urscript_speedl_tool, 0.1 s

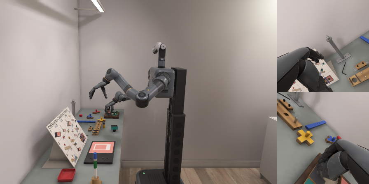R -286 667 2056, -2 100 0, -97 -2 -23, 10, tips 16 32 124, 25 59 125, 6 59 125, -13 41 62. L -306 381 1591, 0 100 0, 99 0 13, 96, tips 17 13 122, 29 -106 123, 6 -107 125, -18 -107 121. Base. Camera 716, 1 20 98, 100 -3 0

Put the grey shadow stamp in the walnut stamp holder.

speedl(in_tool([0.000, 0.000, 0.000, 0.00, 0.00, 0.00]), a=5) # right
rq_move(222) # right
set_thumb([-0.001, -0.009, 0.001]) # right
set_index([0.000, 0.000, 0.000]) # right
set_middle([0.000, 0.000, 0.000]) # right
set_ring([0.000, 0.000, 0.000]) # right
speedl(in_tool([0.000, 0.000, 0.000, 0.00, 0.00, 0.00]), a=5) # left
rq_move(0) # left
set_thumb([0.000, 0.000, 0.000]) # left
set_index([0.000, 0.000, 0.000]) # left
set_middle([0.000, 0.000, 0.000]) # left
set_ring([0.000, 0.000, 0.000]) # left
set_base([0.000, 0.000, 0.00])
